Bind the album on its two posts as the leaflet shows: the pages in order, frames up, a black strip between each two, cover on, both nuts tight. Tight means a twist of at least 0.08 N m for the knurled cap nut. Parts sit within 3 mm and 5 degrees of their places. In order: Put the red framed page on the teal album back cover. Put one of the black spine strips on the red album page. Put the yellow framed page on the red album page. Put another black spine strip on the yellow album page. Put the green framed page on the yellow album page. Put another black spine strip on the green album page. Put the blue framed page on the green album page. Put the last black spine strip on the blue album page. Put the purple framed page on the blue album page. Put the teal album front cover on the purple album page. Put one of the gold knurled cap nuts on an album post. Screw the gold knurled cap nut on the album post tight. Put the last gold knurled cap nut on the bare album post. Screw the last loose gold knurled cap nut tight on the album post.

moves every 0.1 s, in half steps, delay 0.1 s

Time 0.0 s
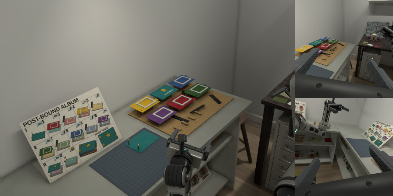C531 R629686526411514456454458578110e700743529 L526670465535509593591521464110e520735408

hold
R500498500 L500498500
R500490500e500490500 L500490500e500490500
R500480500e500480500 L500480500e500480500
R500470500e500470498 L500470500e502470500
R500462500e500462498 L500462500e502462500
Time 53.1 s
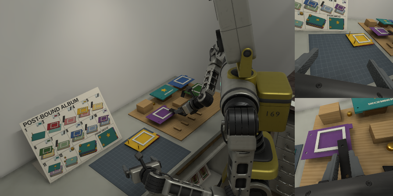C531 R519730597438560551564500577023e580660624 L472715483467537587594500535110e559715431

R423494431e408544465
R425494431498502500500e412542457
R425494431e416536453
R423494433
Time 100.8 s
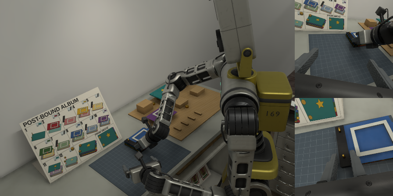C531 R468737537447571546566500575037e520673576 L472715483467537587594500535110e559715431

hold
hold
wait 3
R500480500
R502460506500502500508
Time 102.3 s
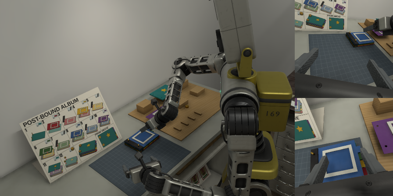C531 R481726563446569549567500574072e531663600 L472715483467537587594500535110e559715431

R543492594504502502500
R545492592504502502511
R545492592e583466553
R543494592502502502510
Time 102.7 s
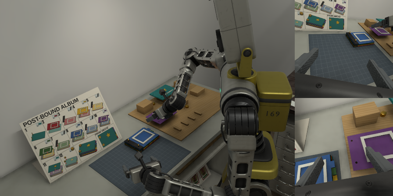C531 R490724583445566551568500574095e548658615 L472715483467537587594500535110e559715431

R541498586504502502500
R537504576504502502500
R522514548
R510522520
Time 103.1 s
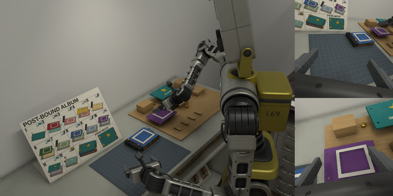C531 R499724602444564553569500573105e566652623 L472715483467537587594500535110e559715431

R502518504
hold
hold
hold
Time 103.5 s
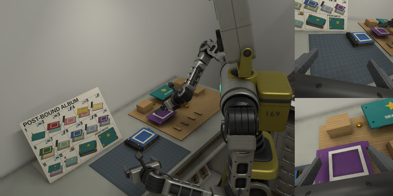C531 R501727604445564553569500573105e568653624 L472715483467537587594500535110e559715431

R498512500
R498524500
R500528500
R500526500
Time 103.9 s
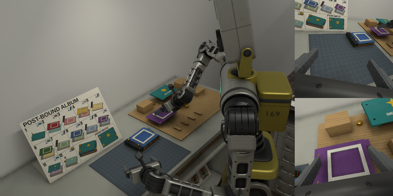C531 R500730604445564553569499572105e567654623 L472715483467537587594500535110e559715431

R500520500
R500514500
hold
R500502500
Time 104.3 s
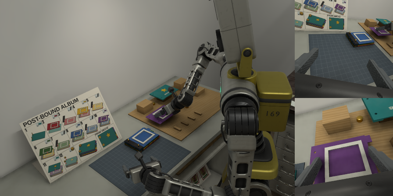C531 R500734604445564553569500573105e565656622 L472715483467537587594500535110e559715431

R500500500498502500473
hold
R500500500500500500500
hold
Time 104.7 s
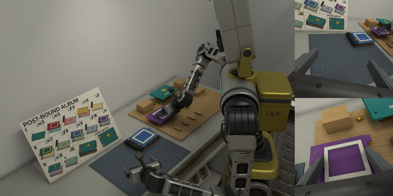C531 R500734604445565553569500572092e565656622 L472715483467537587594500535110e559715431

R500498500
R500482500
R500466500
R500462500
R500468500
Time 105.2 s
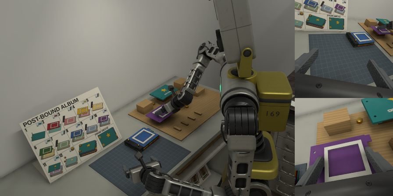C531 R500732604445564553569500572092e567655623 L472715483467537587594500535110e559715431

R498482500
hold
R500500500
hold
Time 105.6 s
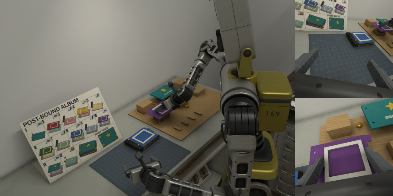C531 R500726604445564553569500572092e568653624 L472715483467537587594500535110e559715431

R500500498
R494500484e480500496
R488500464e462506490
R479500440500498500500e442518479
R473500422500498500500e428524471
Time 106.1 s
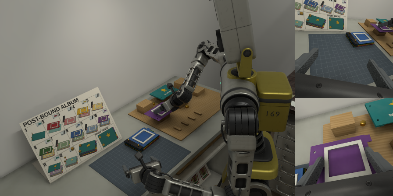C531 R498726599445564553569500572092e564654623 L472715483467537587594500535110e559715431

R469500412500498500500e418528459
R469500408500498500500
R469498406500496500500
R469498406500496500500
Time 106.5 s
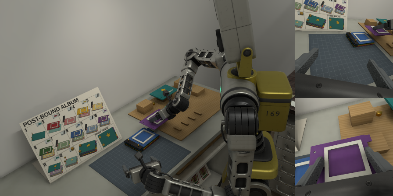C531 R492726579444564552568500574092e547660614 L472715483467537587594500535110e559715431

R471502412
R473506424500498500500
R484514452
R494520480
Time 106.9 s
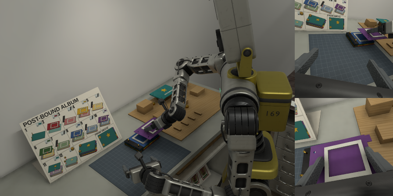C531 R486727562443564551566500575092e533666601 L472715483467537587594500535110e559715431

R498514496
hold
R500502500
hold
R498500500
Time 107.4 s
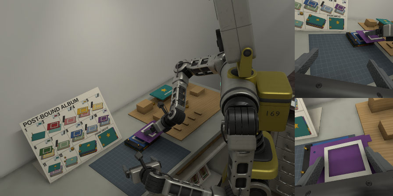C531 R485730560443564551566500575092e532668598 L472715483467537587594500535110e559715431

R480500496
R462500492
R450500488
R448500486e478492478
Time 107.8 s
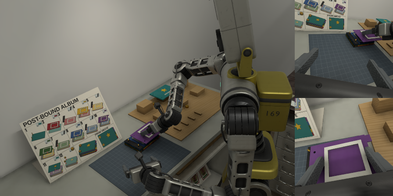C531 R480730559443564551566499575092e531668597 L472715483467537587594500535110e559715431

R464504492
R482510496
R494516498
R500518500
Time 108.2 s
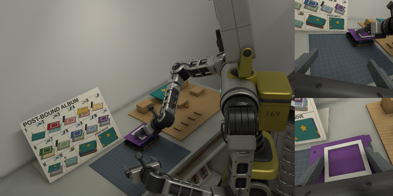C531 R473731558443564551566500575092e527668593 L472715483467537587594500535110e559715431

R502518500
R500514500
R500508500
hold
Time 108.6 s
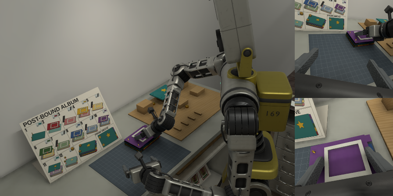C531 R473735558443564551566500575092e527670592 L472715483467537587594500535110e559715431

hold
R500500500
hold
R500504500
R500508500500500500514
R500506500500500500508
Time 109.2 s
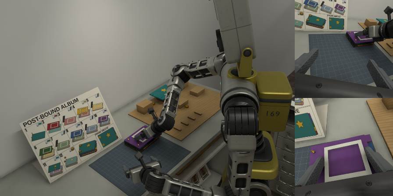C531 R473735558443564551566500575092e527670592 L472715483467537587594500535110e559715431

hold
hold
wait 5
R500480500
R502460504498502500500
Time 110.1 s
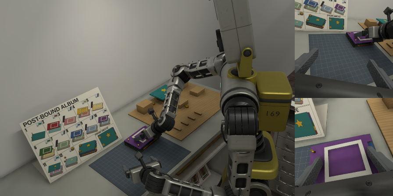C531 R473736558443564551566500575100e528670591 L472715483467537587594500535110e559715431

R508456526492510502500
R516464550486520504500
R523478564482526504500
R525490570482528504500
